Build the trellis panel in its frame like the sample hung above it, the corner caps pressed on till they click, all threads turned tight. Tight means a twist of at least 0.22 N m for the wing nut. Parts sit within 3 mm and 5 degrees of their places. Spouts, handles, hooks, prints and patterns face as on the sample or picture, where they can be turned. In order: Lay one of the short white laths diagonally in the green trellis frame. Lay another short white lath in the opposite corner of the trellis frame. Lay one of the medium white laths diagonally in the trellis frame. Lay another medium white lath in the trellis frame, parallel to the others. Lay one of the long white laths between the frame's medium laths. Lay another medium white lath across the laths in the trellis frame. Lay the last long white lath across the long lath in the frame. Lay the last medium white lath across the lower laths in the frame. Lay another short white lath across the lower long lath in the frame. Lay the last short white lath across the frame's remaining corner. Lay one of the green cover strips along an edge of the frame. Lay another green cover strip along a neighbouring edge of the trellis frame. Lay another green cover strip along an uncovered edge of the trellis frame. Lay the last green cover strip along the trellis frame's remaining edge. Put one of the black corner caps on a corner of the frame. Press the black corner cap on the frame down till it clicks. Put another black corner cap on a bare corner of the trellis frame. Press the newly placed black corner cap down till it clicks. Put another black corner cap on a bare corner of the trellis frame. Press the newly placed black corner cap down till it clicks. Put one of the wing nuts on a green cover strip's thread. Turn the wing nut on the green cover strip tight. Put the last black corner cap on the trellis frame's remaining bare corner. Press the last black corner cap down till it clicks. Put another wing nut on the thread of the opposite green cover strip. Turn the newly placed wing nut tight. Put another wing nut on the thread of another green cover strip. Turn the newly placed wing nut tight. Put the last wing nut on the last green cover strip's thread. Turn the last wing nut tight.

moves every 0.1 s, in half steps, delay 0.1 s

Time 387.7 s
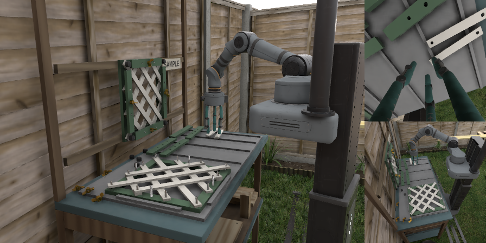C513 R541599643500600500520500598051e572489607

R505500506500536500500
R506500508500538500500
R504500509500536500500e505508504
R503500508500536500500e507506500
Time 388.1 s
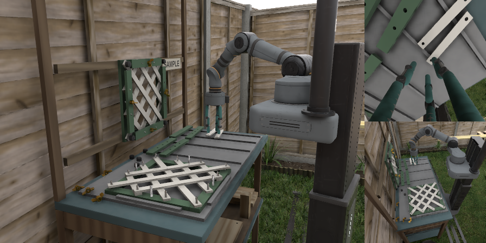C513 R542599645499600500546501589051e572490609

R505500506500536500500e506504501
R506500508500536500500
R505500511500536500500
R504500509500536500500
